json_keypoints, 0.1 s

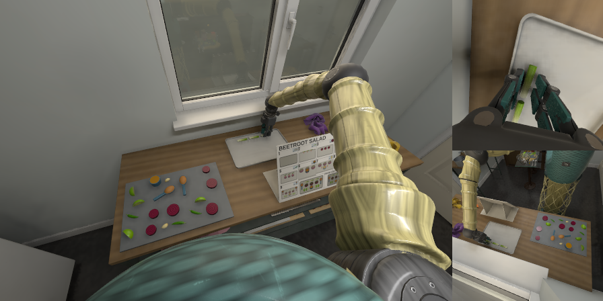R 892 -503 36, -1 0 -100, -100 -2 1, 26. Base. Head -15 48. Camera 128 -22 816, 65 -17 -74, -26 -97 0
{"arm": {"points": [893.4, -503.1, 156.5, 915.1, -502.5, 36.3, 869.3, -503.6, 36.7]}, "base": [0.0, 0.0, 0.000], "head": [-0.261, 0.838]}

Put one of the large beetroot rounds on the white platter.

{"arm": {"points": [884.7, -501.5, 188.3, 913.0, -500.5, 68.1, 854.2, -502.3, 68.6]}, "base": [0.2, 0.0, 0.000]}
